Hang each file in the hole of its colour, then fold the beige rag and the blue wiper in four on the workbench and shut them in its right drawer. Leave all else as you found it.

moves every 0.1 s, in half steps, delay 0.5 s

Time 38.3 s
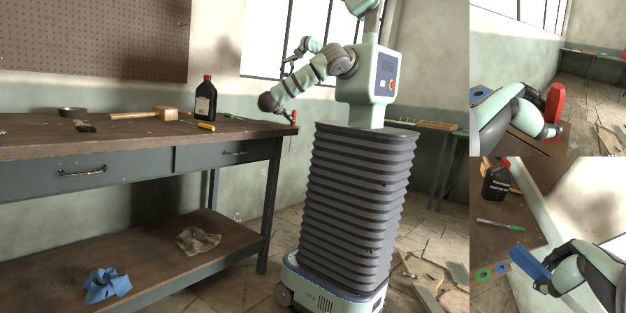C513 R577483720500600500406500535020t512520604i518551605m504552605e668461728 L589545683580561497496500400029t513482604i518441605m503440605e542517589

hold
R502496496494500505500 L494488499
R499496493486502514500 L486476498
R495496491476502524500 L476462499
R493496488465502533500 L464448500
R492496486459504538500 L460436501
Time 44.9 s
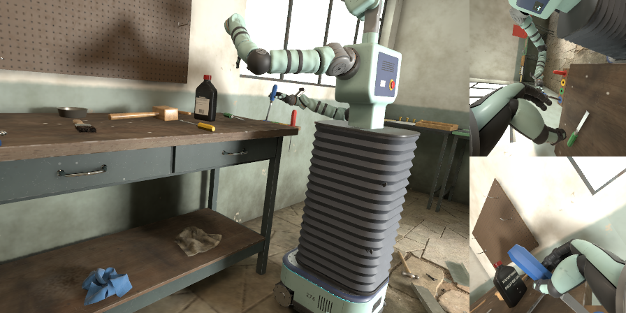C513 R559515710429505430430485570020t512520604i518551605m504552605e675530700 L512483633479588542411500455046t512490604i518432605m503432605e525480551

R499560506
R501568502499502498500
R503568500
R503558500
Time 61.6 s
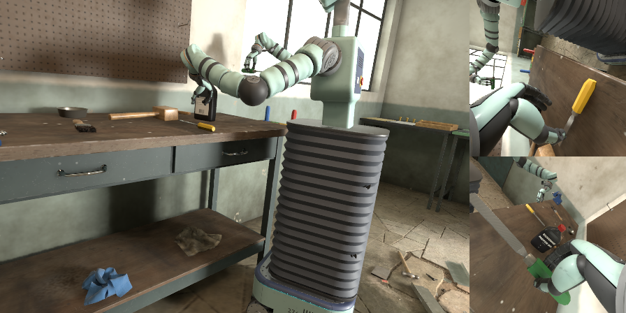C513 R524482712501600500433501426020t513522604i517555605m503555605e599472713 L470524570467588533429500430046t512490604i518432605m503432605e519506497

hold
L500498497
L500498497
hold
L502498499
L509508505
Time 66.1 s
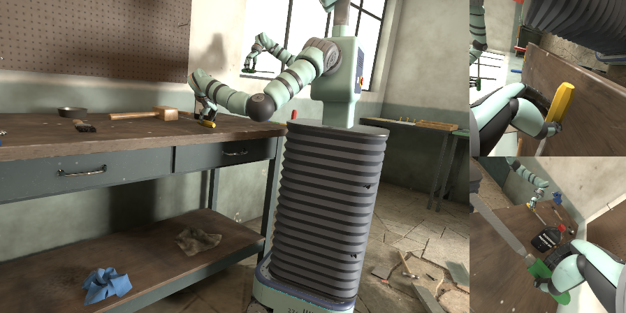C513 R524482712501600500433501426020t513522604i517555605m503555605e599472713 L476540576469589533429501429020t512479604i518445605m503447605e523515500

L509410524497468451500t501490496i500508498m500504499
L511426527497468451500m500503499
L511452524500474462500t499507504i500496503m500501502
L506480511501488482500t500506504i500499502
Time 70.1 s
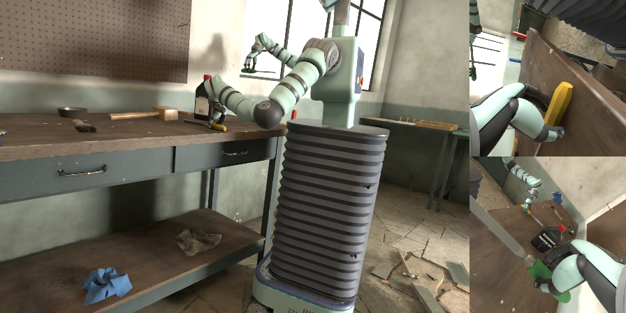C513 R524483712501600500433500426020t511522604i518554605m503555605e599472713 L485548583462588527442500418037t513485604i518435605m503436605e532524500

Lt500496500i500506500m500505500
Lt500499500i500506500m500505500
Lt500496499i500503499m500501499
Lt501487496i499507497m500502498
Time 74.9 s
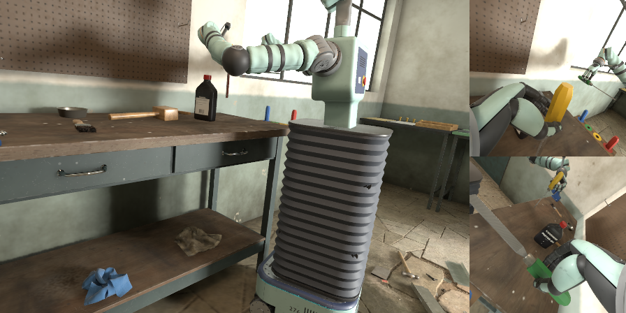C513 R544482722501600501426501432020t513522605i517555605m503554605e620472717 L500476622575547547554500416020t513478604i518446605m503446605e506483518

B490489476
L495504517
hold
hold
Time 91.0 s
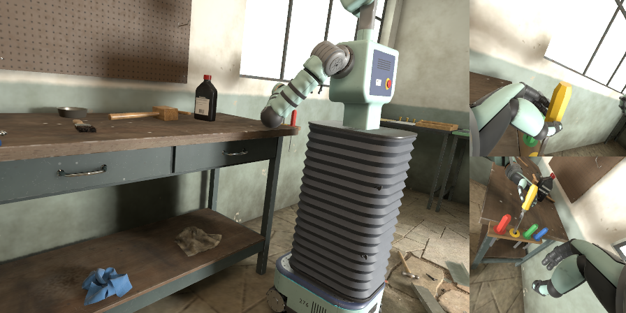C513 R623504724500600500400500501030t513518604i518560606m504561606e714479704 L573515686565533568570510429020t513478604i518446605m503446605e544530574

L505560509
L502568503
L501568502
L501560502e508512481
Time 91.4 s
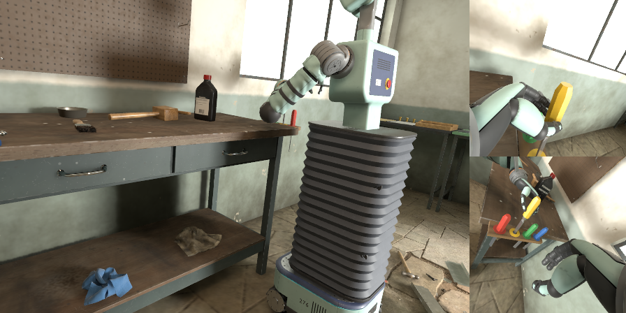C513 R623504724500600500400500501030t513518604i518560606m504561606e714479704 L576520692563546563569505428020t513478604i518446605m503446605e544527583

L501548502e504508486
L501534502e504506489
L501522502
L501514502
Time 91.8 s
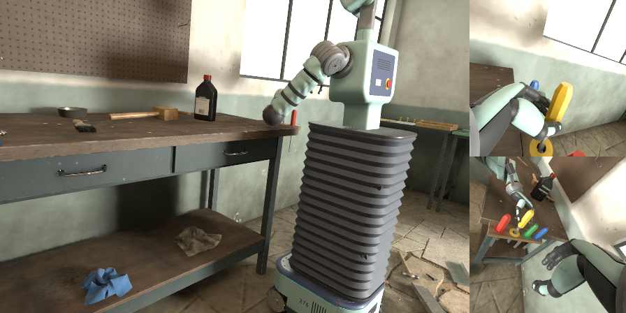C513 R623504724500600500400500501030t513518604i518560606m504561606e714479704 L577535693563547562569504428020t513478604i518446605m503446605e549531580

L501508502t501485496i499510497m500505498
L501504502t500495499i500503499m500502499
Lt500501500i500499500m500499500
Lt500501500
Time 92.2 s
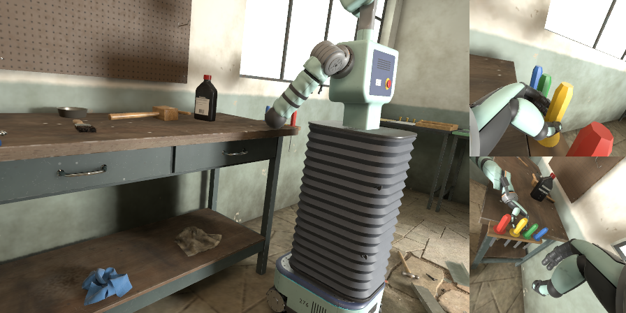C513 R623504724500600500400500501030t513518604i518560606m504561606e714479704 L577543694563547562569504428020t513478604i518446605m503446605e550533579

Lt500501500i500498500m500498500
Lt500502500i500498500m500497500
Lt500505500i500493500m500494500
Lt500510500i500489500m500489500
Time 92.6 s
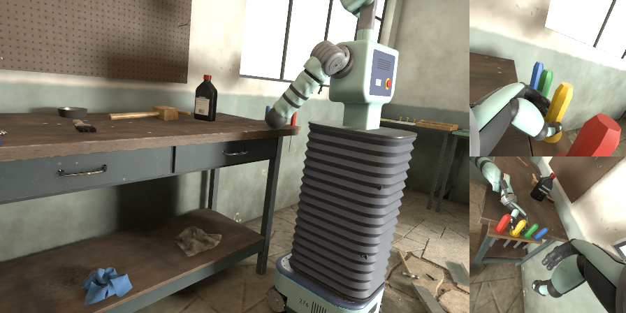C513 R623504724500600500400500501030t513518604i518560606m504561606e714479704 L577545694563547562569504428021t513479604i518445605m503445605e551533579

Lt500508500
Lt500505500
hold
hold
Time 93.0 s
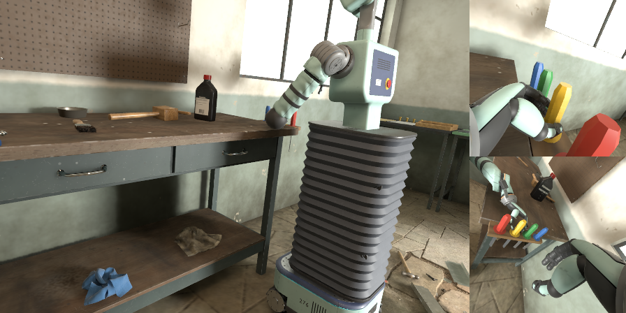C513 R623504724500600500400500501030t513518604i518560606m504561606e714479704 L577545694563547562569504428027t512482604i518442606m503442605e551533579

hold
hold
R499498498 L495490494
R493500495 L487480487
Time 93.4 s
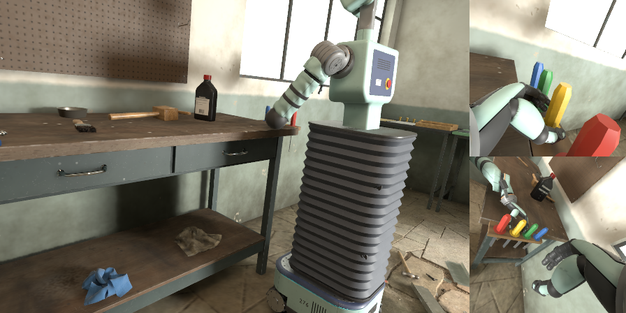C513 R623504724500600500400500501030t513518604i518560606m504561606e714479704 L577545694563547562569504428045t512490604i518432606m503432605e551533579

R486500488500502500500e488510507 L478466479
R479502483e480508511 L472454471
R475502482500502500500 L468442466
R473502483 L469428468499500498500
R475502482500502500500 L476410476
R475502482 L481396482498500501500t500496500i500503500m500503500e445450498
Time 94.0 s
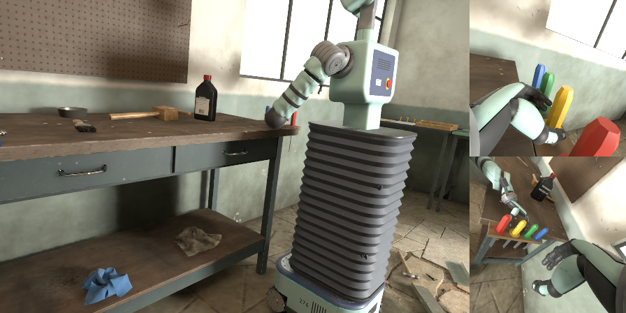C513 R622504723500600500400500501030t513518604i518560606m504561606e713480705 L574542691562547562569504428045t512490604i518432606m503432605e547532576

R475502482498502501500 L482398481498504507500t500494500i500505500m500505500
R475502482498504501500 L474410474494510515500i500505500m500505500
R475502482 L462438459487516526500t500495500i500505500m500505500
R474502480501502502500 L454466445482522535500m500501500
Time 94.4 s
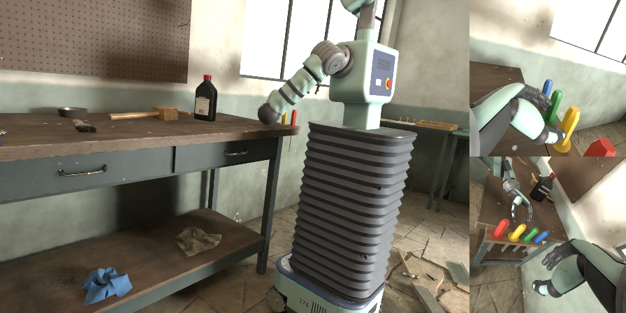C513 R616505719500600500400500503030t513518604i518560606m504561606e708481707 L567528684562547562569503428045t512490604i518432606m503432605e538526572

R474502480 L447486437478528543500t501491498i500507498m500503499
R475502482500502500500 L444494432476530547500t500499500i500502500m500501500
R475502482 L444496432476530547500i500499500
R475500482500502500500 L444498432476530547500
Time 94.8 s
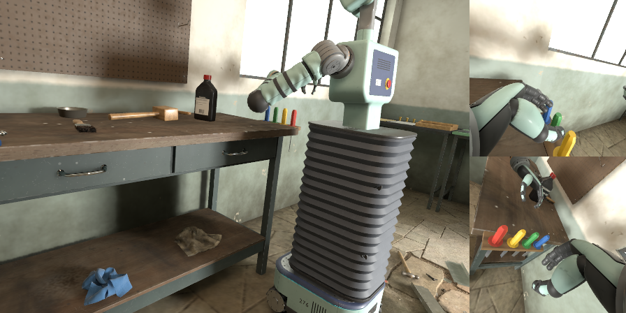C513 R610506714500600500400500505030t513518604i518560606m504561606e703482710 L562508678561555557566506425035t512485604i518437606m503437605e524509570

R475502482500504500500 L444500432476530547500
R477502480 L446500433476530547500
R477502480 L449500436475528546500
R478500485498502501500e462514507 L453500441477526541500
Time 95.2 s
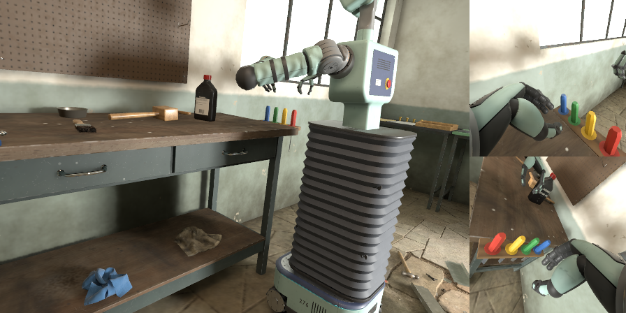C513 R605506710500600500400500506030t513518604i518560606m504561606e699483711 L551506665550577539549511414025t513479604i518442605m503439605e515492562

R484500490 L464500455482520532500
R491500492 L478500472489514522500
L490498487
R501500502 L499498498498502504500
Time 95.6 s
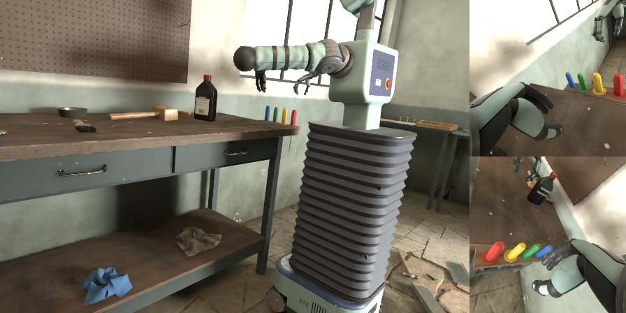C513 R598507705501600500400500508030t513518604i518560606m504561606e691485714 L536507647521597513522508403030t513482604i518439605m503439605e512474549

hold
hold
hold
B498505500
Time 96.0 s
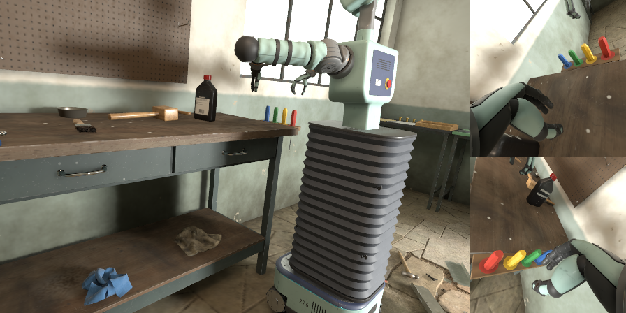C513 R594508702500600500400500509030t513518604i518560606m504561606e687486714 L528507637501600501508500400030t513482604i518439605m503439605e513470544

B494513500
B489522500
R498492491503500500500 B485531500
B481539500
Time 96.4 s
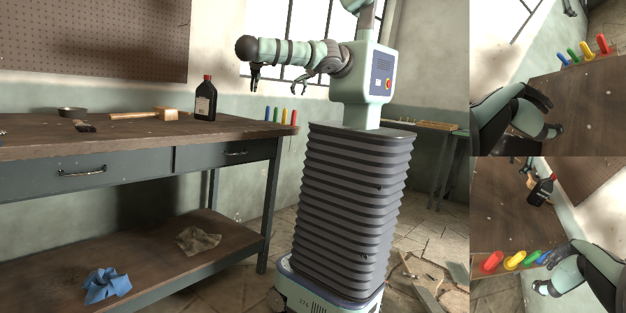C513 R594508702500600500400500509030t513518604i518560606m504561606e687487714 L528508637500600500508500400030t513482604i518439605m503439605e513470544

B478547501
R498492484 B475552501
B473557502
B472559501
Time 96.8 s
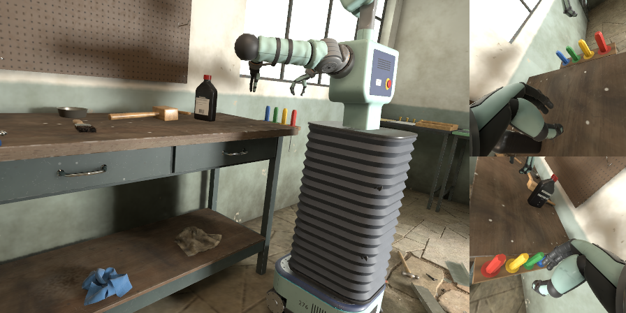C513 R593509699500600499400500509030t513518604i518560606m504561606e685486709 L526508634499600499508499400030t513482604i518439605m503439605e511470538

B471560501
B471559501
L505494496500500500500 B472557501
B473554500
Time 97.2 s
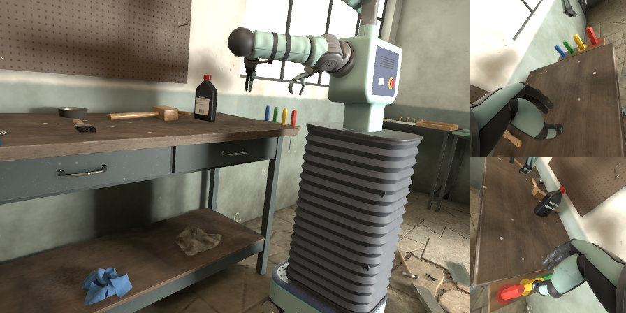C513 R584507672500600501400500509030t513518604i518560606m504561606e674486682 L518507607499600500508500400030t513482604i518439605m503439605e502470510

B475551500
L507496499 B478546501
B482538501
B485530501
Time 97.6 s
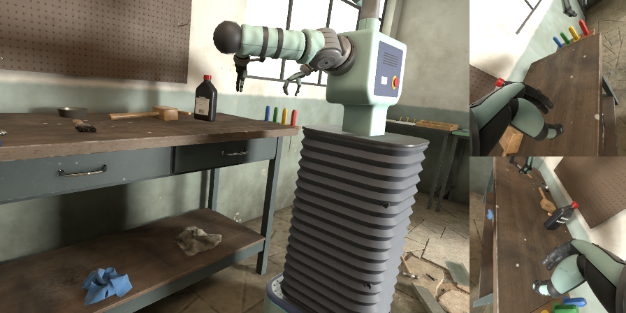C513 R574508647500600500400500509030t513518604i518560606m504561606e664486655 L508507581500600499508499400030t513482604i518439605m503439605e492470482

B490521500
B495512500
hold
hold
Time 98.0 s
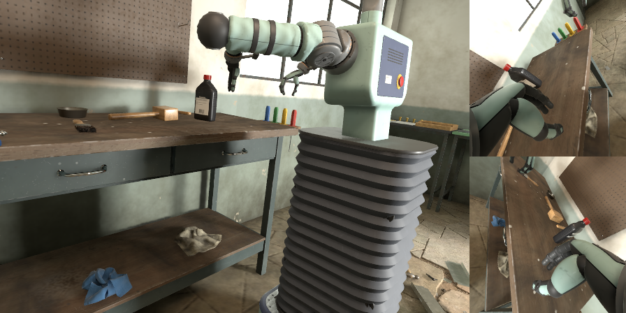C513 R566507621500600501400500508030t513518604i518560606m504561606e657486633 L500507556500600500508500400030t513482604i518439605m503439605e485470461

hold
hold
hold
R505512493502498499500 L503512490500502500500
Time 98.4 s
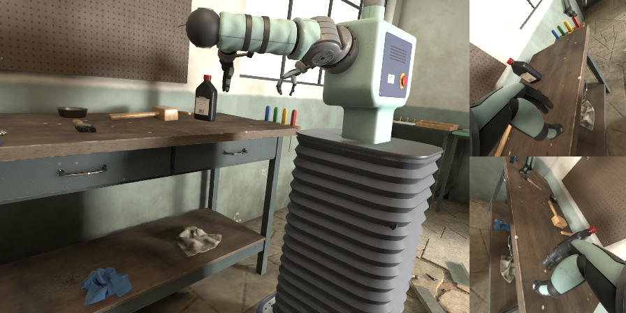C513 R562508614500600500400500508030t513518604i518560606m504561606e655486627 L497508549500600500509500400030t513482604i518439605m503439605e483470455

R512532493500494497500 L506532485497504500500
R521556488499490496500 L511556476496508501500
R528576483499488493500 L514576469494512499500
R529590482499486493500 L514588463493514501500
